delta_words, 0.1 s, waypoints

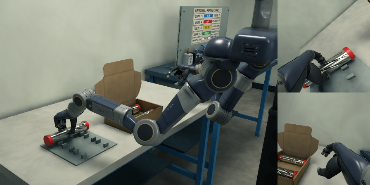R 201 423 1533, -67 73 -14, -63 -45 63, 46, tips 15 16 124, 23 77 125, 6 77 125, -10 40 66, -22 39 59. L -294 571 1157, -8 99 6, 78 10 -62, 34, tips 15 -22 124, 23 -70 125, 6 -70 126, -10 -41 57, -22 -41 52. Base. Camera 610, 1 31 95, 100 -4 0

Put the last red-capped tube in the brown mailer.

R right 1 tipright 1 open 1t500500500i500501500m500500500r500500500l500500498 L right 1 up 23 tipaway 0 close 15t503466488i498516495m499517493r500500500l500499499 B500501500
